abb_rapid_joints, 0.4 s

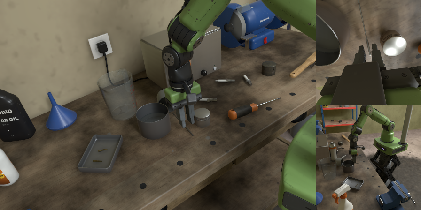R joints 1 53 13 97 11 31 24, 449 47 37, -3 1 -100, -39 -92 0, 19. Torso joints 300. Camera 22 515 551, 62 -53 -57, -72 -68 -15
MoveAbsJ [1.0,52.7,12.7,97.4,10.8,31.4,24.4], vmax, fine, tool0;
g_MoveTo 19.2;
Set_torso [300.1];

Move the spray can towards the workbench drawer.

MoveAbsJ [2.4,40.7,9.9,112.7,12.6,11.1,21.0], vmax, fine, tool0;
g_MoveTo 76.7;
